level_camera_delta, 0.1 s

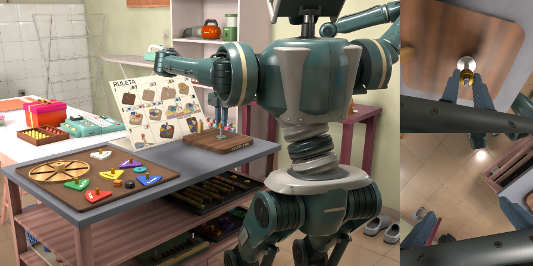R 474 281 1572, 0 100 0, -97 0 -26, 110. L 83 439 1636, 0 100 -2, 71 -1 -70, 22. Base. Camera 530, 0 28 96, 100 1 0

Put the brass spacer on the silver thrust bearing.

R500500500 L500522501501500500478 B500500500
